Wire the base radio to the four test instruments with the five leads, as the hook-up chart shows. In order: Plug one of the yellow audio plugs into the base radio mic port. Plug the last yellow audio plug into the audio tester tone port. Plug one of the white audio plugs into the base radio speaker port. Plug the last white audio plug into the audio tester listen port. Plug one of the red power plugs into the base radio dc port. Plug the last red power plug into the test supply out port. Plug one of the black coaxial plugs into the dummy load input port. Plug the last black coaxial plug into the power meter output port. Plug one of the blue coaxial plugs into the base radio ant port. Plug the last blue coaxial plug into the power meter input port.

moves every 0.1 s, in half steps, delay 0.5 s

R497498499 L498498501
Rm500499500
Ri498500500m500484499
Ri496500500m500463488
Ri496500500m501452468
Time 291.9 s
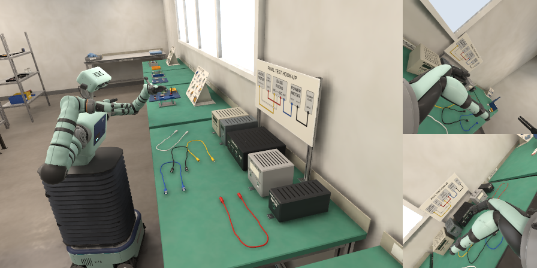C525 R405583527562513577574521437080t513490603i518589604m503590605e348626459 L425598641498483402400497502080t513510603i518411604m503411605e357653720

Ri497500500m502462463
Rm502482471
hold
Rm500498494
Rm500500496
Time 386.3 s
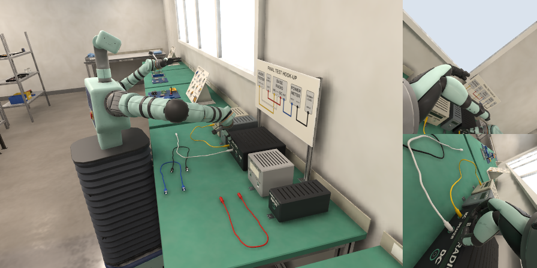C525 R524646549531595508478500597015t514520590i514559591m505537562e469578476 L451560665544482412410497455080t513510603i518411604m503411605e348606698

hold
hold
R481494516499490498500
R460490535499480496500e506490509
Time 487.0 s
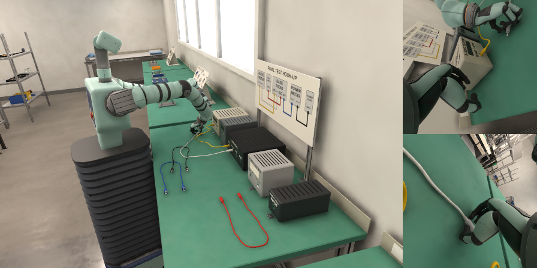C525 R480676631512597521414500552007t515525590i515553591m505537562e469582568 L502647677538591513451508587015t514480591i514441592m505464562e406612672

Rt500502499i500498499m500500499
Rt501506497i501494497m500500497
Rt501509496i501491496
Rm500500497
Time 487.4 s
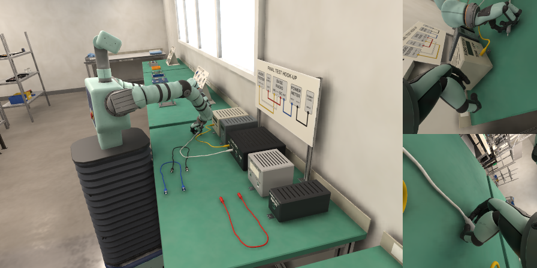C525 R480676631512597521414500552003t514527590i515549591m505537562e469582568 L502647677538591513451508587015t514480591i514441592m505464562e406612672

Rt501509496i501491496m500500497
hold
Ri502491496m500500497
hold
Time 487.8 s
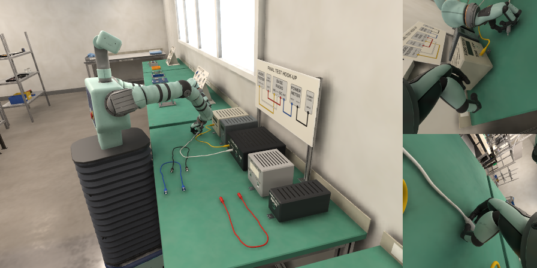C525 R481676631512597521414500552001t515528589i516548590m505537560e469582568 L502647677538591513451508587015t514480591i514441592m505464562e406612672

hold
R500482496m500500498
R500466494501502497500e510474487
R499460496502512499500t502507497i500493496m500500498e516468474
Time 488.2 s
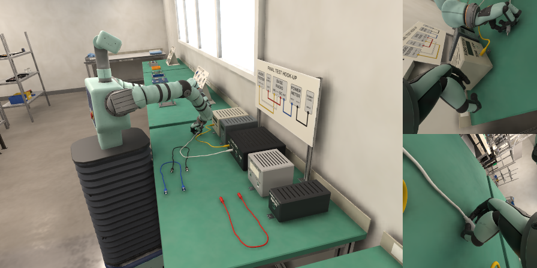C525 R480676631512597521414500552001t515529589i516548590m505537557e469582568 L502647677538591513451508587015t514480591i514441592m505464562e406612672

R498464494502522499500t501504499i499496498m500501498
R500472494502528499500t501503499
R500478494501534502500t501504499
R502478493501536502500t501505498
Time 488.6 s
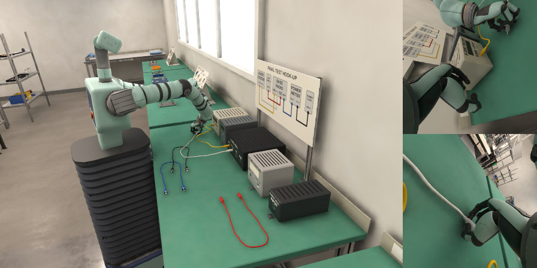C525 R481673631513597521415500552001t514529589i517547591m505537555e470578567 L502647677538591513451508587015t514480591i514441592m505464562e406612672

R501480491501536502500t501507497i501494497
R502480488501536502500t501508497i501493497
R503482486500534500500t502509496i502492496
R504486483500534500500t502510496i502491495
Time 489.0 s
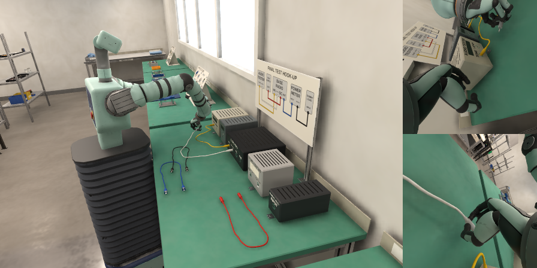C525 R481667630517597519428500569002t515528590i516548591m505538553e473571562 L502647676538591513451508587015t514480591i514441592m505464562e406612672

R503488481500536500500 L497496497
R503492481500536500500t501509496
R505496479500532500500t501510496i500490495
R506502476500520500500t501506498i500493497
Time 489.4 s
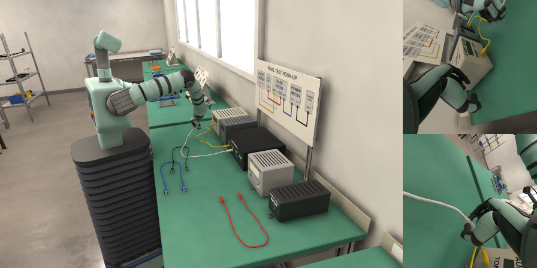C525 R482663628521597513449499586001t515528590i516548591m505538553e475566556 L502647677538591513451508587015t514480591i514441592m505464562e406612672

R508508476498508501500t502504499i500495498
R505510481
R500508489t501505498
R498502494
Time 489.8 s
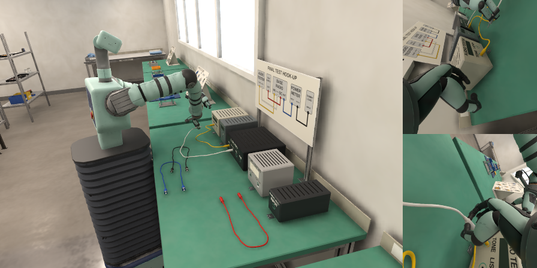C525 R484662624524597507473499596001t515529590i517547591m505538553e479566548 L502647676538591513451508587015t514480591i514441592m505464562e406612672

R499500496
hold
R499498498
hold
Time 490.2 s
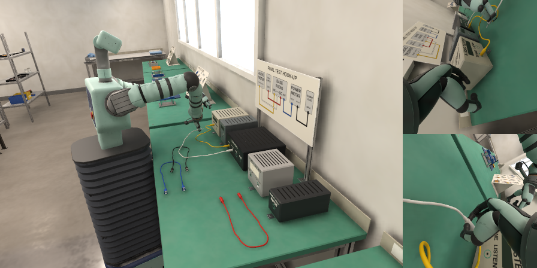C525 R485664620523597506477500597002t515528591i516548592m505538553e480568545 L502647676538591513451508587015t514480591i514441592m505464562e406612672

hold
R509478501500502500500
R519460505
R531464507501500502500
R542476509499500503500
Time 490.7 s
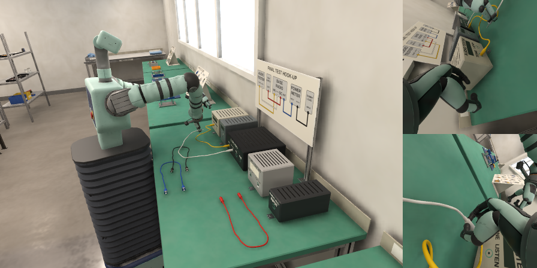C525 R485665620523597506477500597002t515528591i516548592m505538553e480568545 L502647676538591513451508587015t514480591i514441592m505464562e406612672

R547486511499502503500i501494497
R549496511
R544508508t501507497i501493496
R537518507499500503500t501508496
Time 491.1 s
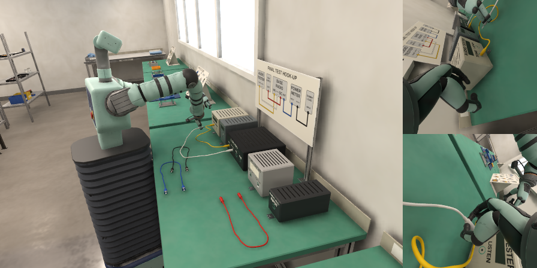C525 R490659621523597506477500597002t515528591i516548592m505538553e478562547 L502647676538591513451508587015t514480591i514441592m505464562e406612672

R523528504t501509496i501491495
R509530501t501510495i501491494
R501522497t502511495i502490494
R499508496t501510495i502491495
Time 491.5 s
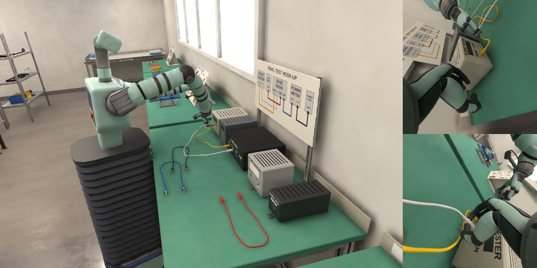C525 R500659624521598505478500598002t515528591i516547592m505538553e475562555 L502647677538591513451508587015t514480591i514441592m505464562e406612672

R499500496t500506497i501494497
R497498499t500505498i501495498
R497498499
hold
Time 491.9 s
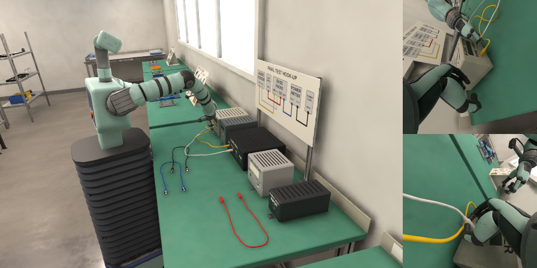C525 R504665624520598504478500598001t515528590i515547591m505538553e475569558 L502647676538591513451508587015t514480591i514441592m505464562e406612672

hold
R501498497
R502500499
R502500499
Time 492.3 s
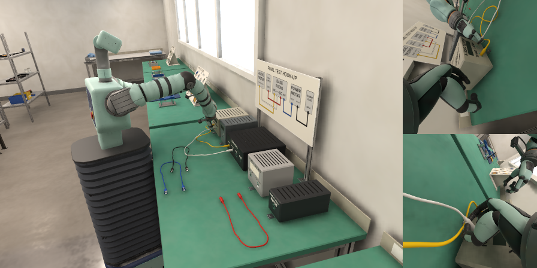C525 R504666624520598505478500598002t514528590i515547592m505538553e475569558 L502647676538591513451508587015t514480591i514441592m505464562e406612672

hold
hold
hold
R497496499
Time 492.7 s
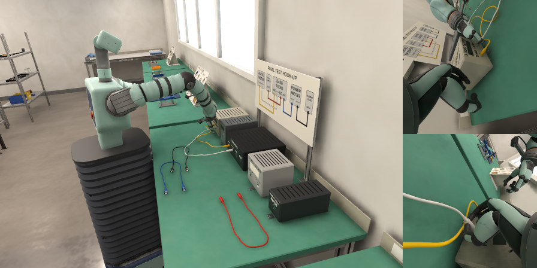C525 R504666624520598505478500598002t514528590i516548592m505538553e475570558 L502647676538591513451508587015t514480591i514441592m505464562e406612672

hold
R500496500e503510497
R502498499
R504498499
R504496499
R502496499
R502496499
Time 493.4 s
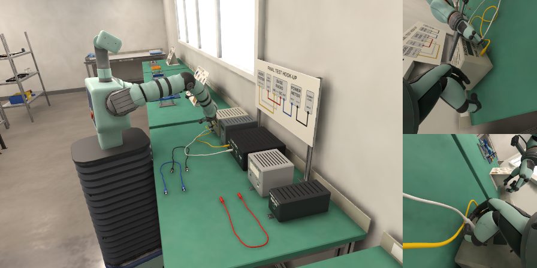C525 R504666625520598505478500598002t514528590i516548592m505538553e475570557 L502647676538591513451508587015t514480591i514441592m505464562e406612672

R504496499
R504498500e501512497
R504498499t500507497i501494497
Rt500508496i501493496
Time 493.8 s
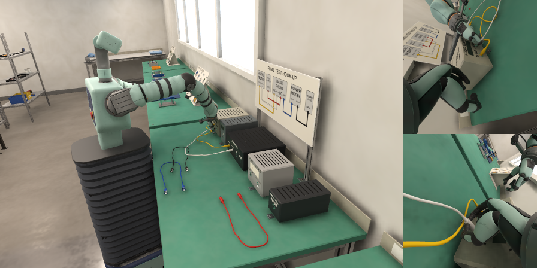C525 R505666625520598505478500598002t515528590i516548592m505538553e475571558 L502647676538591513451508587015t514480591i514441592m505464562e406612672

Rt500509496i501492495
Rt500510496i502491495
Rt501513494i503488493
R504500499t502518490i504483489
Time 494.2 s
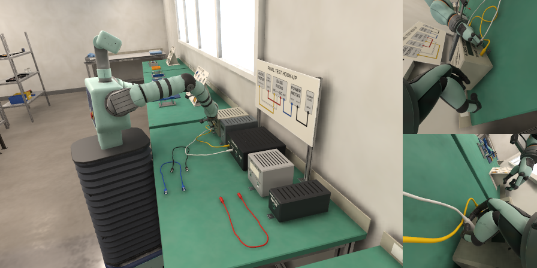C525 R506666625520598505478500598002t515528590i516547592m505538553e476572557 L502647676538591513451508587015t514480591i514441592m505464562e406612672

R506500498t502519489i503483488
R507498495
R509496494
R510494498
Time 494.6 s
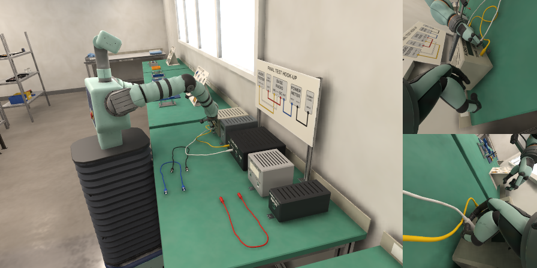C525 R506666625520598505478500598001t515529590i516547591m505538553e476572557 L502647676538591513451508587015t514480591i514441592m505464562e406612672

R509494501e501510497
R507496502e502512499
R509500501e498512501
R511500500
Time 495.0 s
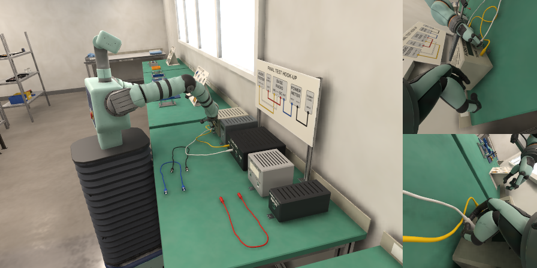C525 R507667625520598505478500598000t516530590i516547591m505538553e476573557 L502647676538591513451508587015t514480591i514441592m505464562e406612672

R512500497
R514500497
R516498496
R516496498
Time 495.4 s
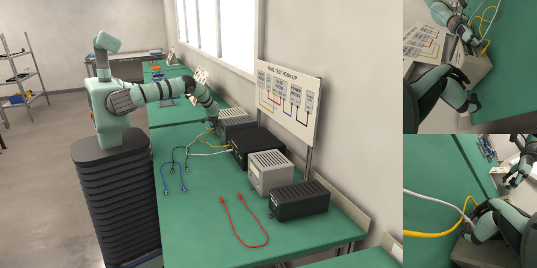C525 R507666626520598505478500598000t516530590i516547591m505538553e476574557 L502647676538591513451508587015t514480591i514441592m505464562e406612672

R517496500
R518496502e501512497
R513500501
R513502499
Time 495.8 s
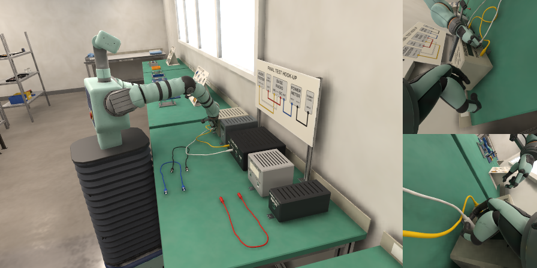C525 R508666626520598505478500598000t517530589i516547591m505538553e476575557 L501647676538591513451508587015t514480591i514441592m505464562e406611672

R514502499
R514500499
hold
R514498499
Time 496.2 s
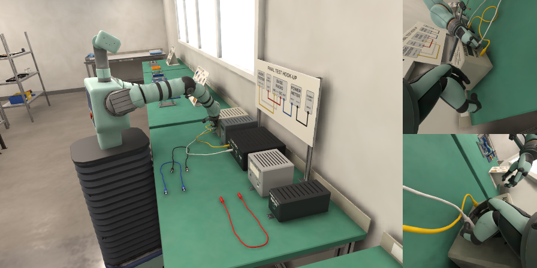C525 R509666626520598505478500598000t517530589i516547591m505538553e476576556 L501647676538591513451508587015t514480591i514441592m505464562e406612672

hold
hold
R506498498
R499498498
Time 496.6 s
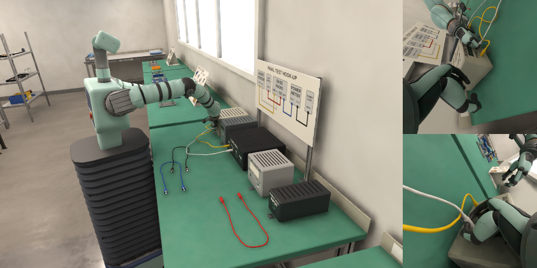C525 R509666626520598505478500597000t517530589i516547591m505538553e476576556 L501647676538591513451508587015t514480591i514441592m505464562e406611672

R495498498
R494498496
R492498497
R490498497
hold
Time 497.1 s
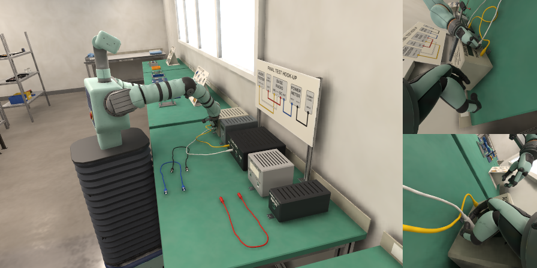C525 R509666626521598505478500598000t517530589i516547591m505538553e477576556 L502647676538591513451508587015t514480591i514441592m505464562e406612672

hold
R500498500
R507498502
R507498502
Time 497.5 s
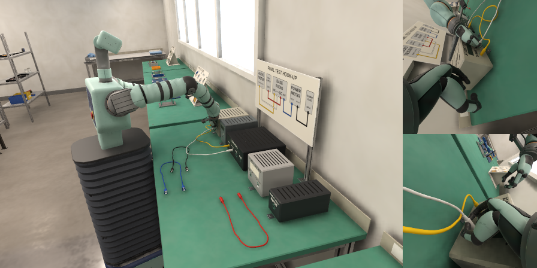C525 R508666626521598505478500598000t515530590i516547591m505538553e477574555 L502647676538592513451508587015t514480591i514441592m505464562e406612672

R504498500t501514493i502486492
R502498499t500505498i501495498
R499498498t500499500i499500500
Rt499499500i499501500
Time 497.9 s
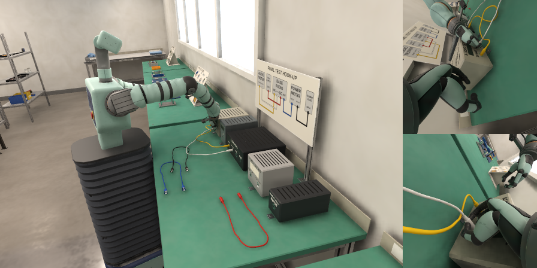C525 R509666626520598505478500598000t516530590i516547591m505538553e477575556 L502647676538591513451508587015t514480591i514441592m505464562e406612673

Rt499498500i499502500
Rt499498500i500502500
R497496499t499495501i500507499m500500501
R497482499t498490500i499510499m500499505
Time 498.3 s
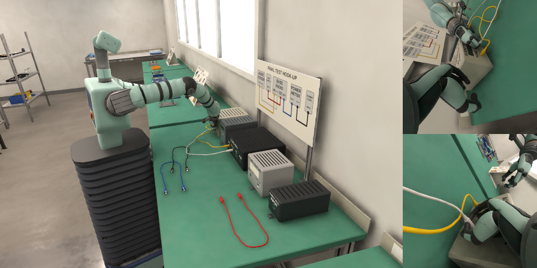C525 R509666626520598505478500598002t516528590i516548592m505538553e477575556 L502647676538591513451508587015t514480591i514441592m505464562e406612672

R497464497501500497500t498492500i499508499m500498506
R494444491502500495500t499497500i499504500m500499506
R494432485506500493500t500501500m500500505
R495436483513500495500
R495444483521500494500m500500503
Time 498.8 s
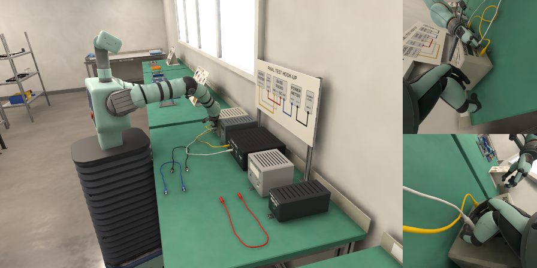C525 R509666626520598505478500598008t515524590i515553592m505538553e477574556 L502647676538591513451508587015t514480591i514441592m505464562e406612672

R496456484519500495500
R497470488514498497500m500500501
R497482493508498499500
R497488497504500500500
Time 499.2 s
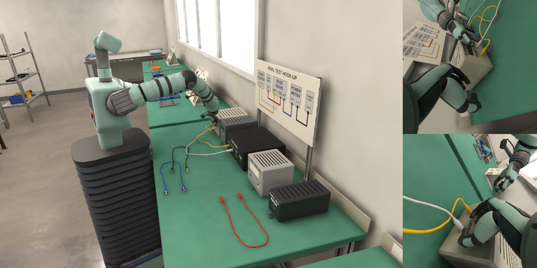C525 R508654624524597508478497598015t514519590i514559591m505536560e478563548 L502647677538591513451508587015t514480591i514441592m505464562e406612672

R497492499
hold
hold
hold
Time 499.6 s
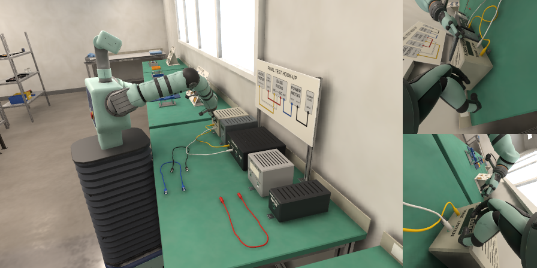C525 R508646622528594520478486596015t514520590i514559591m505536562e481562537 L502647676538591513451508587015t514480591i514441592m505464562e406612672

R498492473502500499500 L489494489500490500500
R498484445 L481492480497480499500
R498480423504508500500 L473490470493472498500
R498476408507516502500 L469490465490466497500
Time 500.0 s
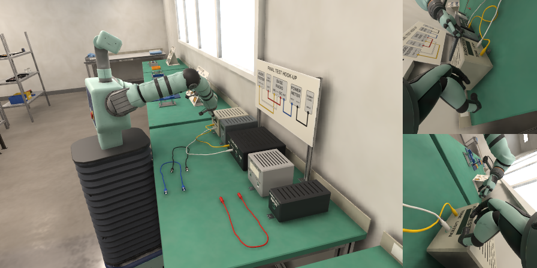C525 R508645622528594521478485596015t514520590i514559591m505536562e481562537 L502647676538591513451508587015t514480591i514441592m505464562e406612672

R500476401505520502500 L470490462488466496500
R500476401503520503500 L473492464485468495500
R500476401501522504500 L473494465483468494500
R500476403499522503500 L474494467480468493500
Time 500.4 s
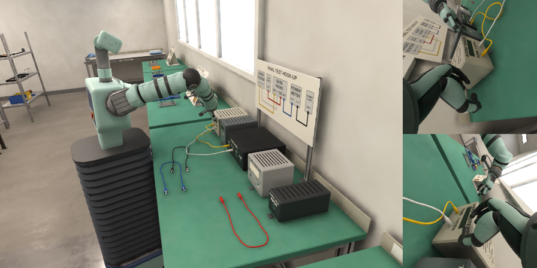C525 R508643612529593522480483597015t514520590i514559591m505536562e482560525 L499646673536592516439510579015t514480591i514441592m505464562e399617676

R500476403497522503500 L474496467479470491500
R500476401498522505500 L475496465480470493500
R500476401500522504500 L477496464481468495500e480544467
R499476406499520503500 L477496464483468496500
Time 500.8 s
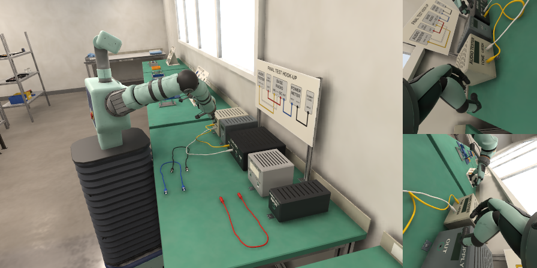C525 R508637590531593521496479598015t514520590i514559591m505536562e479557503 L493645665535592516422520559015t514480591i514441592m505464562e389625678

R500480425498516501500 L481498469488474496500
R499486444499514503500 L487498479490482497500
R499488455499512503500 L489498483491484499500
R500488457498510501500 L489500483491484499500
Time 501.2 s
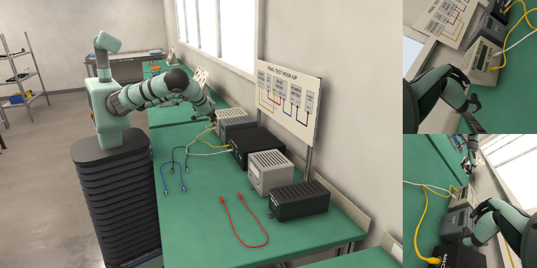C525 R509633569532594516513480597015t514520590i514559591m505536562e469552486 L488645657537592511412531535015t514480591i514441592m505464562e383634673

R500482440496514500500 L486500475491480499500
R498478419496518501500 L482500464487472499500
R494480421499516503500 L481500458483468496500
R497482437501512502500 L483502457485468495500e497532437
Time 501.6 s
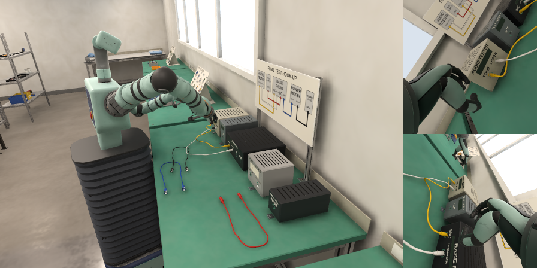C525 R509629555532594512523480595015t514520590i514559591m505536562e461549476 L485645652537592509408535517015t514480591i514441592m505464562e381640667

R499488464498508501500 L488504459483468496500e499520455
R500494489 L489508461483468494500e499512470
L492510462483468494500e503508475
L493510460481468497500e511504472
